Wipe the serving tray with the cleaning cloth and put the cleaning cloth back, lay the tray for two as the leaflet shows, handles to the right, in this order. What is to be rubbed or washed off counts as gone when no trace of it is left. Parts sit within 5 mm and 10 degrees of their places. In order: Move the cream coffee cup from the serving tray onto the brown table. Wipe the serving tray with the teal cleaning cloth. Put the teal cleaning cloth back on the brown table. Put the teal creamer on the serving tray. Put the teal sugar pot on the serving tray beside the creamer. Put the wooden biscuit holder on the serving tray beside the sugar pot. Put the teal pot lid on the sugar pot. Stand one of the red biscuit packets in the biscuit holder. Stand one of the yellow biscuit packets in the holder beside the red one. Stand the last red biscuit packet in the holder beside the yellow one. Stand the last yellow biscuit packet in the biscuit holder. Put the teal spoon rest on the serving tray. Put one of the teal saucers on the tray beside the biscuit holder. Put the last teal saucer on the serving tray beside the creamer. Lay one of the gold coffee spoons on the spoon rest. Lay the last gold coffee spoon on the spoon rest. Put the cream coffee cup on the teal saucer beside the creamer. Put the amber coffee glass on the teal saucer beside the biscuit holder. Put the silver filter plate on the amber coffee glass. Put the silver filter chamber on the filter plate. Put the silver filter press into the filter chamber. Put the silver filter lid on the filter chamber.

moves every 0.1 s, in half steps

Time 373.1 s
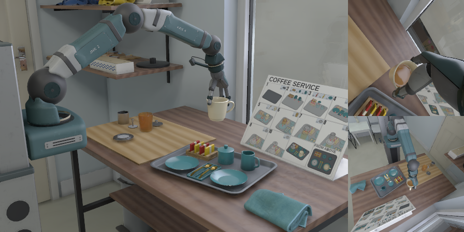C517 R539608631481592467564537568082t515501625i522598626m504598626e462519582

R509492379501530501500
R509496379501530501500
R509498379501530501500
R510498378501530501500
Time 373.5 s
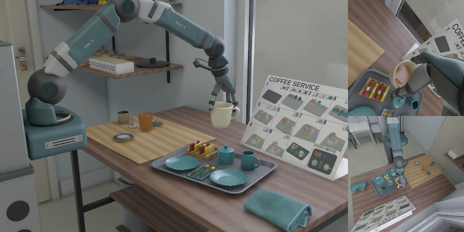C517 R540607609475593473575537555082t515501625i522598626m504598626e460511570

R509498379501530501500t503533498
R510496378501532501500
R508496377501532501500
R508498377501532501500
